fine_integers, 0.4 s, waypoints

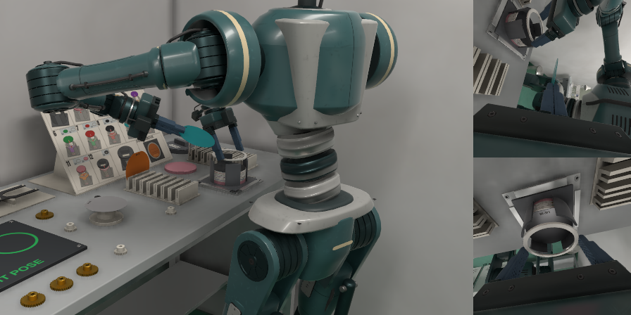R 389 -104 97, -41 -15 -90, 35 -94 0, 98. L 360 89 190, -49 -79 -36, -42 -15 90, 0. Base. Camera -782 848 533, 74 -61 -29, -63 -77 4
38922,-10397,9669,29401,5293,-6720,9791,35962,8889,18973,17778,-7865,-1790,0,0,0,0

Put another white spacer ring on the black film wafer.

39010,-10329,9450,29272,5261,-7027,9500,35981,8919,19000,17778,-7873,-1783,0,61,48,-1
